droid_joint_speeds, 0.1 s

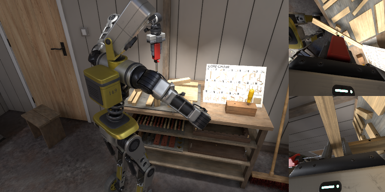R joints 35 44 -74 109 54 12 -98, 421 11 969, 48 88 2, 1 1 -100, 30. L joints 126 24 -97 97 -56 93 149, 383 56 1203, 0 -1 -100, 97 -22 0, 42. Torso joints 463. Base. Camera -480 -765 1620, 57 63 -53, 72 -69 -4

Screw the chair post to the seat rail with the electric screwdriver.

[0.00, 0.00, 0.00, 0.00, 0.00, 0.00, 0.00, 0.82, 0.00, 0.00, 0.00, 0.00, 0.00, 0.00, 0.00, 0.71, 0.000, 0.000, 0.000, 0.00]
